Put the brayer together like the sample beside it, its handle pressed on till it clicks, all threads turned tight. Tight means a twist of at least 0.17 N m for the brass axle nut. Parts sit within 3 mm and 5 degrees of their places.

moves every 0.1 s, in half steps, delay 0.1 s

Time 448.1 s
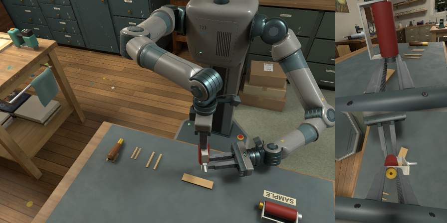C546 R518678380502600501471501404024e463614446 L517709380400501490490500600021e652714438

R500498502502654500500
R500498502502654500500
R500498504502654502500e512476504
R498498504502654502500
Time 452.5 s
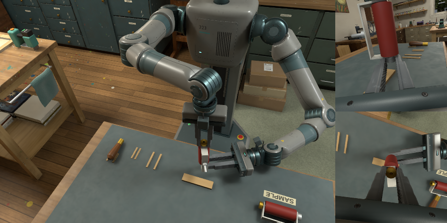C546 R518678380502600500596498474024e462620445 L517709380400501490490500600021e652714438

R498498504504646500500
R500498504502652500500
R500498504502654500500
R500498504502654500500
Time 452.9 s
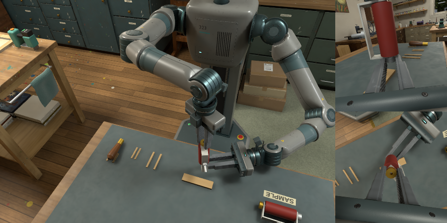C546 R518678380502600501551500414024e462617446 L517709380400501490490500600021e652714438

R500498502504654500500
R500498502502654500500
R500498502502656500500
R498498502502656500500
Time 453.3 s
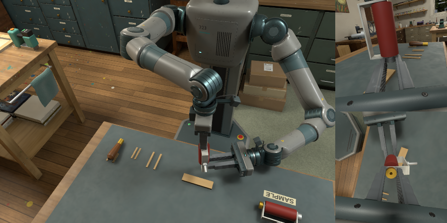C546 R518678380502600501471502404024e463615446 L517709380400501490490500600021e652714438

R498498502502656500500
R498498502502654500500
R498498504502654502500e512474504
R500498504502654502500
